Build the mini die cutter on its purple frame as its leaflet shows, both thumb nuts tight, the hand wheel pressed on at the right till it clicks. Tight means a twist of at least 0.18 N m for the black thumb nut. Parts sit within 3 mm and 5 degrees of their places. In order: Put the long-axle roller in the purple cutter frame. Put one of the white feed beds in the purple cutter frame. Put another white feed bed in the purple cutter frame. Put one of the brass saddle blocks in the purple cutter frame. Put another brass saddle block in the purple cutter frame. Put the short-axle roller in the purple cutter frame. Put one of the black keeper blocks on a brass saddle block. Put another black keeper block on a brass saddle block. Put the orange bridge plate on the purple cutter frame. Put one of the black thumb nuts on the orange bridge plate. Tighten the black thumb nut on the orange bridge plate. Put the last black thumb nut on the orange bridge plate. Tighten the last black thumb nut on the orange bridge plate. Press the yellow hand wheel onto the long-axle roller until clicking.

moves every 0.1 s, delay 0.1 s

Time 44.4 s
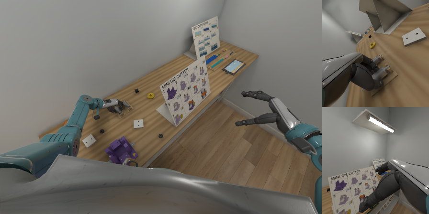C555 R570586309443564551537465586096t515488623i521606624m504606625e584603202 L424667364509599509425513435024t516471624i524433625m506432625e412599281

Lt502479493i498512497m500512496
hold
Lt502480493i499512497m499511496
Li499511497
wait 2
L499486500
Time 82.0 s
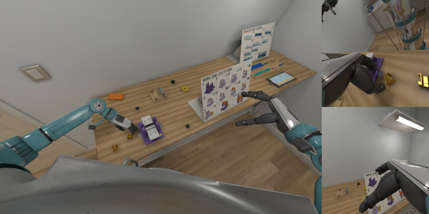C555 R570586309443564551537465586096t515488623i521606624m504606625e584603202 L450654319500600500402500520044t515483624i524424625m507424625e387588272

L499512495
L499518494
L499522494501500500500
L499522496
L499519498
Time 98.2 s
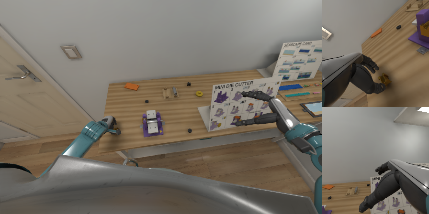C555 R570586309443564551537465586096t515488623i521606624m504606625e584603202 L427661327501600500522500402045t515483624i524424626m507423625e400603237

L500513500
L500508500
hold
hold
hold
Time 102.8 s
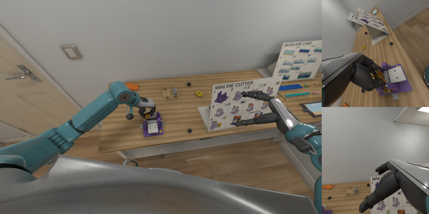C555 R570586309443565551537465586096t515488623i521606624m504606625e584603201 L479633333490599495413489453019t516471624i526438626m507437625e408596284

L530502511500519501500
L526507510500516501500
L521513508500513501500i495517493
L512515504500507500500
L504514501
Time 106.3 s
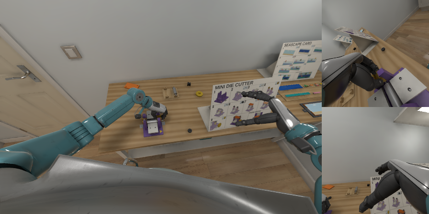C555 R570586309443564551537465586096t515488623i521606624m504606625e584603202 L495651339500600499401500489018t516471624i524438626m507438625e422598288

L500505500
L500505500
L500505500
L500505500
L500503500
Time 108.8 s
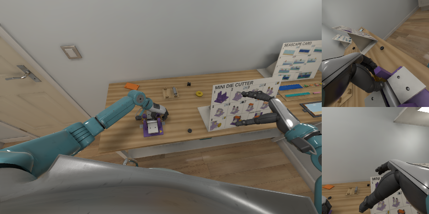C555 R570586309443564551537465586096t515488623i521606624m504606625e584603202 L495654339500600499401500489032t516477624i523430625m506430626e422598288

L491458507495499499500
L480461514490498498500
L471468521485497498500
L465474525484496498500
L463478526485495497500
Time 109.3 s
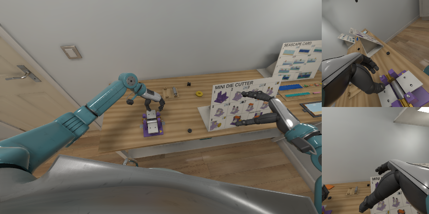C555 R570586309443564551537465586096t515488623i521606624m504606625e584603202 L489635343502599489401501486042t515482624i523425625m506425625e418591296

L461491526486495497500
L460504527488496498500
L464512525491496499500
L469513521493496499500
L477510514496497499500
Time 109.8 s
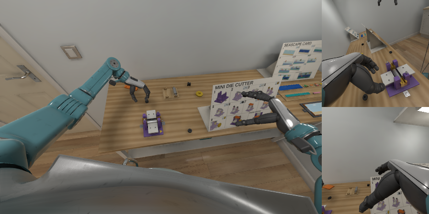C555 R570586309443564551537465586096t515488623i521606624m504606625e584603201 L468630358509592463403500478042t515482624i523425625m506425625e420580306

L484507509498498500500
hold
L498502502
hold
hold
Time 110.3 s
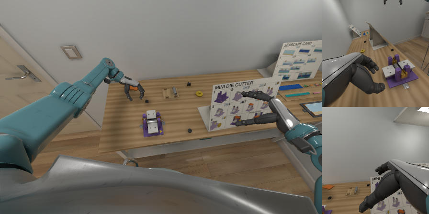C555 R570586309443564551537465586096t515488623i521606624m504606625e584603202 L461633362511590459403501474042t515482624i523425625m506425625e425573311

hold
B505496495
B513488488
B522478480
B530470473
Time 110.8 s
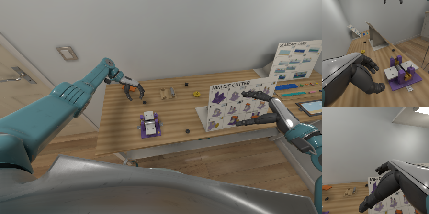C555 R570586309443565551537464586096t515488623i521606624m504606625e584603202 L461633362511591459403501474042t515482624i523425625m506425625e424574310

L503500501 B536464466
B540459462
B543456459
B544455459
B542457460
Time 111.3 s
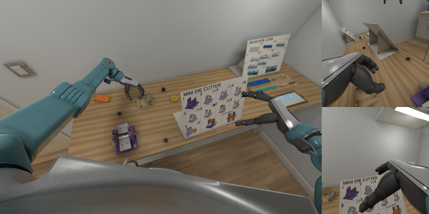C555 R570586309443564551537465586096t515488623i521606624m504606625e585603202 L461633362511591459403500474042t515482624i523425625m506425625e425574311

B539460463
L498500499500500500500 B535465467
B529471473
B521479480
L499499499 B512488488
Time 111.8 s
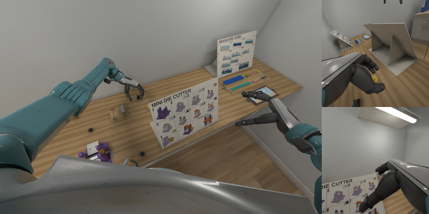C555 R570586308443564551537465586096t515488623i521606624m504606625e583602201 L460633362511590459403500475042t515482624i523425625m506425625e422573309

hold
hold
hold
hold
hold
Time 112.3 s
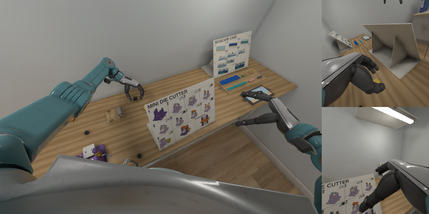C555 R570586309443565551537465586096t515488623i521606624m504606625e585603202 L461633362511591459403500475042t515482624i523425625m506425625e425573311

hold
hold
hold
hold
L490504501503499501500
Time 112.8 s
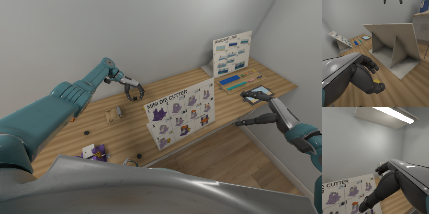C555 R570586309443564551537465586096t515488623i521606624m504606625e584603202 L461633362511591459403500475042t515482624i523425625m506425625e425573311

L477508501507498502500
L466511500510496503500
L460513501512495504500
L458515501513495504500
L458515501514496505500
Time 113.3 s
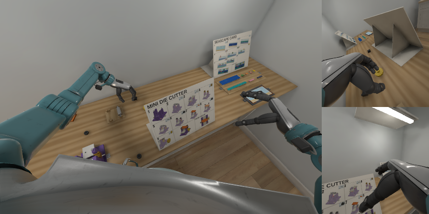C555 R570586309443564551537465586096t515488623i521606624m504606625e585603202 L445638364508596475405500469042t515482624i523425625m506425625e413579304

L458516501514496506500
L459516501513496505500
L468520500511496504500
L479523498508497503500
L490520497504499502500
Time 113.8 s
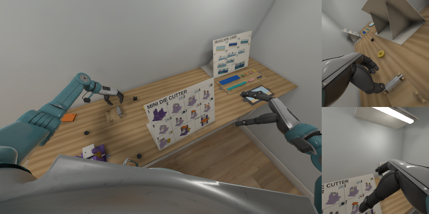C555 R570586309443564551537465586096t515488623i521606624m504606625e585603202 L425648365501600498408500462042t515482624i523425625m506425625e400584292

L498514497
L501508499
L501504500
hold
hold
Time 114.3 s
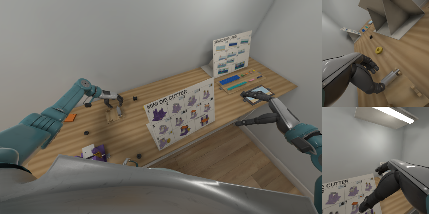C555 R570586309443564551537465586096t515488623i521606624m504606625e584603202 L424653364500600500408500461042t515482624i523425625m506425625e400586291

hold
L501506498500499500500
L502513495
L503519493500498500500
L503521494501498500500
L503521496
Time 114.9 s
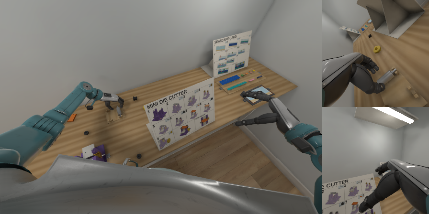C555 R570586309443564551537465586096t515488623i521606624m504606625e584603202 L425658363500600500408500460042t515482624i523425625m506425625e401588289

L501519498
L501513500
L500508500
L500504500
hold
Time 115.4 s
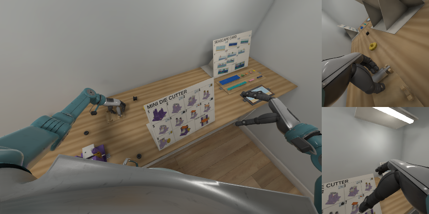C555 R570586309443564551537465586096t515488623i521606624m504606625e584603201 L425667361500600500409500459042t515482624i523425625m506425625e406590290

hold
Lt500497500i500502500m500503500
Lt500495500i500504500m500505500
Li500504500m500505500
Lt500496500i500504500m500505500
Lt500496500i500504500m500505500
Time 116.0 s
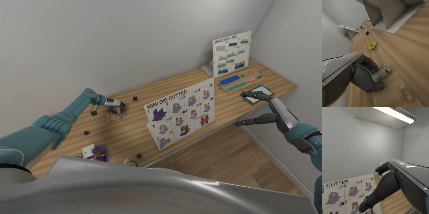C555 R570586309443564551537465586096t515488623i521606624m504606625e584603202 L425667362500600500409500459034t515478624i523428625m506429625e406590291

Li500504500m500505500
Lt500496500i500504500m500505500
Lt500496500i500504500m500500499
Lt500496500i500504500m500499499
Lt500501500i501500500m500501499
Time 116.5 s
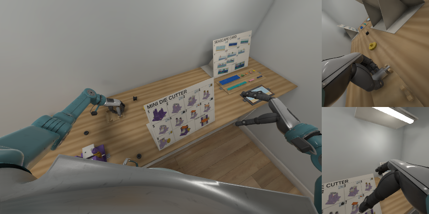C555 R570586309443564551537465586096t515488623i521606624m504606625e584603201 L425667362500600500409500459024t515473624i524434625m506434625e406590291

Lt501493498i500504499m500506499
Lt501484495i499508497m500510497
Lt502477493i498511497m499512496
Lt502479493
Lt502479493m499512496
Li499511497m500512495
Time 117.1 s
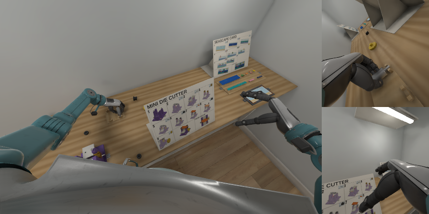C555 R570586309443564551537465586096t515488623i521606624m504606625e584603202 L425667361500600500409500459020t515470624i523435625m506435625e406590291

hold
L500497500
L500487500
L501475501500498500500
L507467502500493500500
L513464503500488500500e478496485
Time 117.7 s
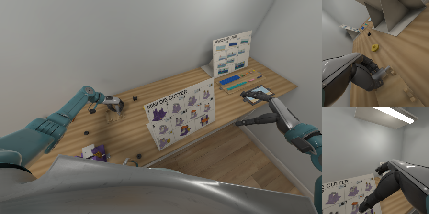C555 R570586309443564551537465586096t515488623i521606624m504606625e584603201 L425662361500600500409500458020t515471624i524436625m507436625e402590288

L517468503500485500500
L519473503500484500500
L520476504500483499500
L519476505500482499500
L519476505500482499500
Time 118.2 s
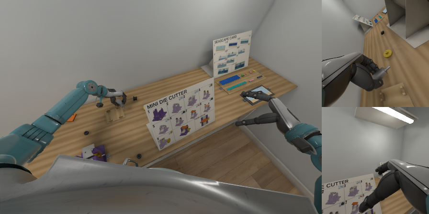C555 R570586309443564551537465586096t515488623i521606624m504606625e584603201 L435645363499600500426500433020t515471624i524436625m507436625e394589282

L519476504500483500500
L518478503500484500500
L515481503500486499500
L511487503500490499500
L507491502500494500500
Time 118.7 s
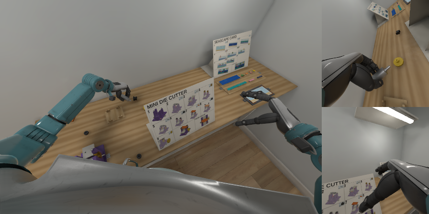C555 R570586309443564551537465586096t515488623i521606624m504606625e584603201 L443635365500600500446500416020t515471624i524436625m507436625e396590282

L503495500500497500500
L501498500
hold
hold
B499501501
B493504508
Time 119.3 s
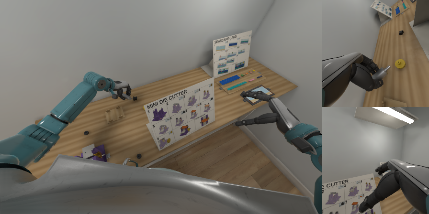C555 R570586309443564551537465586096t515488623i521606624m504606625e584603201 L445633366500600500451500413020t515471624i524436625m507436625e398591282

B481511521
B468518536
B458524548
B452527554
B450528556
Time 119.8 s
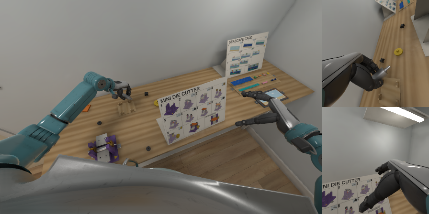C555 R570586308443564551537465586096t515488623i521606624m504606625e583602201 L445633365500600500451500413020t515471624i524436625m507436625e394591278

B453526554
B460523547
B469518536
B481511522
hold
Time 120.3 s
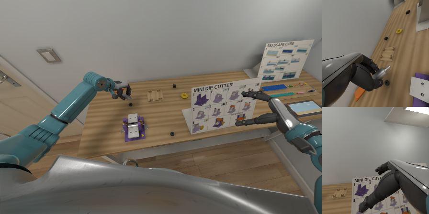C555 R570586309443565551537464586096t515488623i521606624m504606625e585603202 L446633366500600500451500413020t515471624i524436625m507436625e398591283

hold
hold
hold
hold
hold
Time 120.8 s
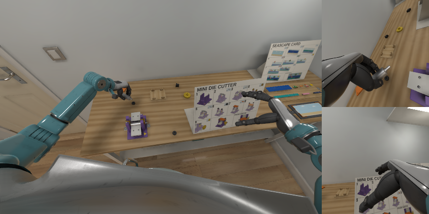C555 R570586308443564551537465586096t515488623i521606624m504606625e584603201 L445633365500600500451500413020t515471624i524436625m507436625e397591282

hold
L504500494500496500500
L507500485500491500500
L510501477500488500500
L513502474500485500500
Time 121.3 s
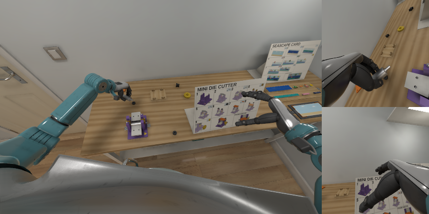C555 R570586309443564551537465586096t515488623i521606624m504606625e584603201 L447633363500600500457500410020t515471624i524436625m507436625e398592280

L514503472500484500500
L514502472500484500500
L513501472500483500500
L514501472500483500500
L514502472500484501500
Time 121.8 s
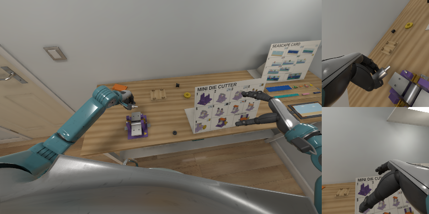C555 R570586309443564551537465586096t515488623i521606624m504606625e584603202 L453634348500600500485501401020t515471624i524436625m507436625e402600269

L514504473499485501500i498509497m499513495
L511510478499487500500
L508517484500490500500
L504518491
L502514497
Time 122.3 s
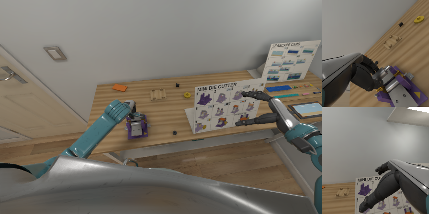C555 R570586309443564551537465586096t515488623i521606624m504606625e584603202 L459639335500600500511500401020t515471624i523436625m506436625e411607260

L500507500
L500502500
L500500500
hold
hold
hold
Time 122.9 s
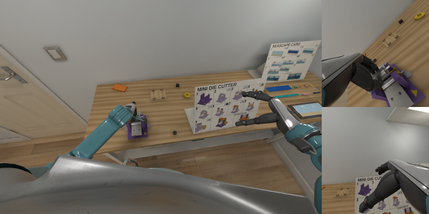C555 R570586309443564551537465586096t515488623i521606624m504606625e584603202 L459643334500600500512500401020t516471624i523436625m506436625e412607258

L500513500500501499500
L500525500500502499500
L499523499500502499500
L500512499
L500505500
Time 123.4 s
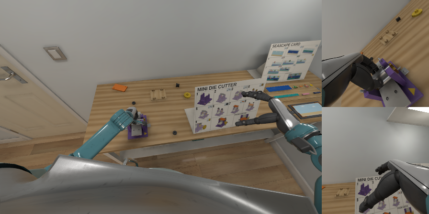C555 R570586309443564551537465586096t515488623i521606624m504606625e584603201 L459651334501600500510500400020t516471624i523436625m506436625e411608256

hold
hold
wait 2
L500501500
L500502500
L500503500
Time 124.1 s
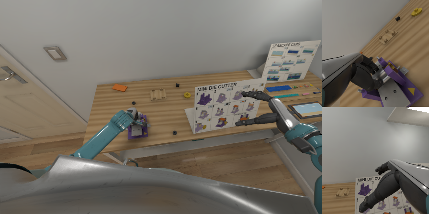C555 R570586309443564551537465586096t515488623i521606624m504606625e584603202 L459653334501600500509500400020t516471624i523436625m506436625e411608256

L500502500t500479493m499513494
L500502500
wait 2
L500502499t500484495i500507498m500509496
Lt500495499i500502500m500503499
Lt500501500i500499500m500499500
Lt500501500i499499500m500499500
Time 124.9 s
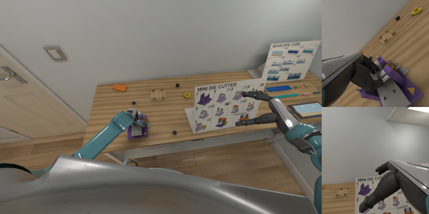C555 R570586309443564551537465586096t515488623i521606624m504606625e584603202 L459654335501600501510501400021t515471624i524435625m506436625e411608255

Lt500502500i500498500m500498500
Lt500502500i500498500m500498500
L500500500t500504500i500496500m500496500
Li500497500
Lm500497500
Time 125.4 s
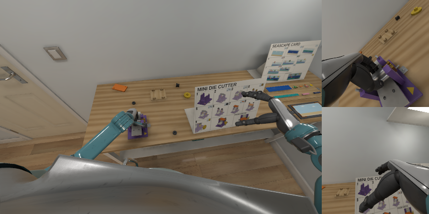C555 R570586309443564551537465586096t515488623i521606624m504606625e584603202 L459654334501600500509500400027t515474624i523432625m506433625e411608255

hold
hold
hold
L500487500t500506500i500494500m500495500
L499473501t500507500i500493500m500494500
L491466508500502500500e488493513
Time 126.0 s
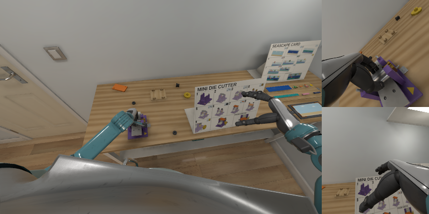C555 R570586309443564551537465586096t515488623i521606624m504606625e584603202 L459654334501600500509500400032t515477624i523430625m506429625e411608256

L482469516500506500500
L472483525500509500500t500501500m500499500
L465497532500512500500
L462505535500513500500
L461506535500513500500
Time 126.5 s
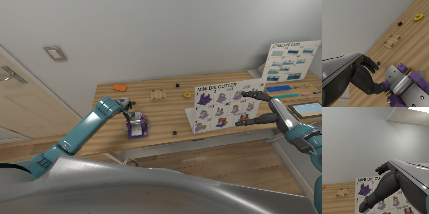C555 R570586309443564551537465586096t515488623i521606624m504606625e584603202 L449641345501600500497500400045t515483624i523423625m506424625e401601264

L458506530500513500500
L455506523500513500500
L452506508500513500500
L450506494500514500500
L450506485501514500500
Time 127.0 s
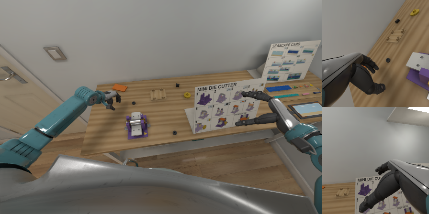C555 R570586309443564551537465586096t515488623i521606624m504606625e584603201 L426644358500600499472500404046t515483624i523423625m506423625e387589270

L452506482501513500500
L457506482500511500500
L463505485499509500500
L473503490500507500500
L482502494500505500500
